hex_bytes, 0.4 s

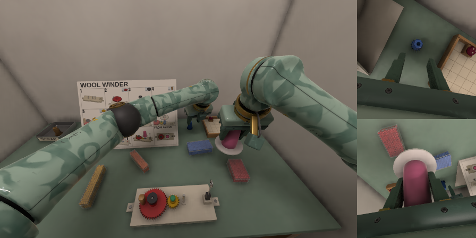R 161 272 293, 1 94 33, -100 1 -1, 44. L 74 374 508, -12 92 38, 94 -2 33, 42. Base. Head 20 35. Camera 451, 0 58 81, 100 0 0

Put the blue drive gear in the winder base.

800800800800800800B178F7810A0787E8256C59D3800800800800800
